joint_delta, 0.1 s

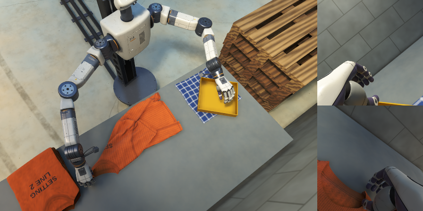R joints 100 74 -116 46 108 -38 -7, 563 -759 830, 8 -4 -100, 90 -43 9, 26, tips 15 27 124, 21 67 125, 4 69 125, -13 68 122, -28 69 110. L joints 85 31 -82 75 40 -32 47, 794 96 951, 53 -20 -82, -77 29 -57, 32, tips 15 -23 124, 21 -71 125, 4 -71 125, -12 -71 122, -28 -73 109. Torso joints 554. Base. Camera 864 -555 2006, -28 29 -91, 70 71 2

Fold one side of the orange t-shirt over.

R500500500500500500500507t500496500i500504500m500502500r501502500l501504500 L500500500500500500500501t500500500i500500500m500500500r500500499l500501500 B500500500
